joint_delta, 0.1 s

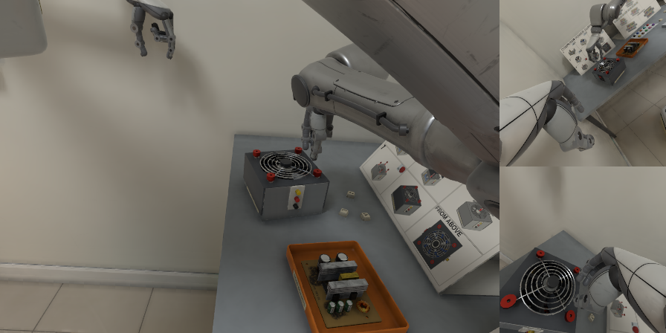R joints 29 52 -54 117 36 -51 27, 573 -177 134, 4 2 -100, 76 65 4, 25, tips 15 30 134, 25 71 136, 7 71 135, -11 43 72. L joints 25 74 -34 135 71 -56 5, 497 255 272, 0 0 -100, -56 83 0, 31, tips 13 -18 134, 16 -84 136, 7 -47 80, -11 -43 71. Torso joints 848. Base. Camera -1 -447 438, 69 52 -50, 63 -77 7

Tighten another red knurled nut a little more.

R554519463475616558380501t500500500i500501500m500500500r500500500 L500500500500500500500499t500500500i500500500m500500500r500500500 B500500500
